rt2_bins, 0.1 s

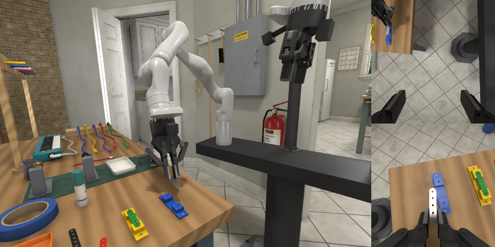R 654 -129 851, 18 41 -89, 92 -39 1, 12. L 443 105 1088, 6 -12 -99, -99 10 -7, 85. Camera 951 223 1070, -70 -68 -19, -69 72 -4

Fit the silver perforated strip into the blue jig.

0 135 131 126 128 129 140 231 128 128 128 128 128 128 0
